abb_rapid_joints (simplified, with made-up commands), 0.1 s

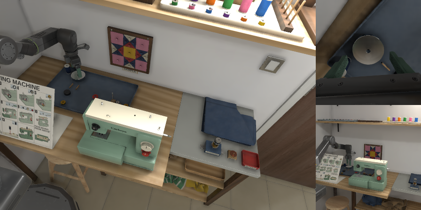R joints -3 68 36 0 76 -136, 783 -32 65, 0 0 -100, -66 -75 0, 95. Torso joints 441. Base. Camera -12 -622 892, 64 5 -77, 22 -97 12
MoveAbsJ [-2.6,68.4,35.6,0.0,75.9,-136.3], v10, fine, tool0;
g_MoveTo 95.3;
Set_torso [440.7];
Set_base [0.0,0.0,0.0];

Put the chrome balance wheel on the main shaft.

MoveAbsJ [-2.6,68.8,35.3,0.0,75.9,-136.3], v20, fine, tool0;
